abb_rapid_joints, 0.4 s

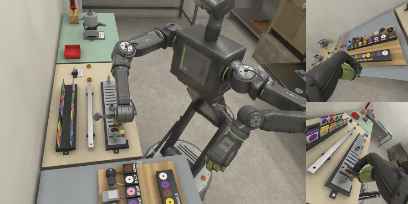R joints 94 -1 -112 60 -76 112 -1, 478 -66 94, -2 -4 -100, -50 -87 4, 0, tips 15 40 124, 23 55 125, 7 54 125, -10 42 56, -22 42 51. L joints 72 96 -62 132 -105 67 -139, 382 364 206, 1 0 -100, -100 0 -1, 0, tips 15 -42 124, 24 -50 125, 6 -50 125, -10 -42 60, -22 -40 55. Torso joints 445. Base. Camera 920 558 947, -53 -51 -67, -75 66 9
T_ROB_R: MoveAbsJ [93.7,-1.2,-112.0,60.3,-76.2,112.3,-1.4], vmax, fine, tool0;
T_ROB_R: g_MoveTo 0.0;
T_ROB_R: Set_thumb [15.2,40.0,124.3];
T_ROB_R: Set_index [23.2,54.9,124.9];
T_ROB_R: Set_middle [6.6,54.1,125.2];
T_ROB_R: Set_ring [-10.0,42.0,56.1];
T_ROB_R: Set_little [-21.8,41.6,51.4];
T_ROB_L: MoveAbsJ [72.4,95.6,-62.3,131.8,-105.5,66.7,-139.3], vmax, fine, tool0;
T_ROB_L: g_MoveTo 0.0;
T_ROB_L: Set_thumb [14.9,-41.9,124.1];
T_ROB_L: Set_index [24.2,-50.0,125.3];
T_ROB_L: Set_middle [5.8,-49.9,125.0];
T_ROB_L: Set_ring [-9.8,-41.5,60.4];
T_ROB_L: Set_little [-21.6,-40.3,54.7];
Set_torso [445.1];
Set_base [0.0,0.0,0.0];

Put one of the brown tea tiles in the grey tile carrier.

T_ROB_R: MoveAbsJ [93.6,-1.1,-112.1,60.4,-76.3,112.2,-1.5], vmax, fine, tool0;
T_ROB_R: Set_thumb [16.2,51.3,120.4];
T_ROB_R: Set_index [22.9,48.9,122.6];
T_ROB_R: Set_middle [6.0,48.3,122.3];
T_ROB_R: Set_ring [-10.4,41.5,56.6];
T_ROB_R: Set_little [-21.2,40.7,52.1];
T_ROB_L: MoveAbsJ [72.4,95.6,-62.3,131.9,-105.5,66.7,-139.3], vmax, fine, tool0;
T_ROB_L: Set_thumb [14.9,-43.7,122.8];
T_ROB_L: Set_index [23.2,-49.0,125.2];
T_ROB_L: Set_middle [5.6,-48.8,124.5];
T_ROB_L: Set_ring [-9.8,-41.6,60.4];
T_ROB_L: Set_little [-21.3,-40.3,54.8];
Set_base [0.0,0.1,0.0];
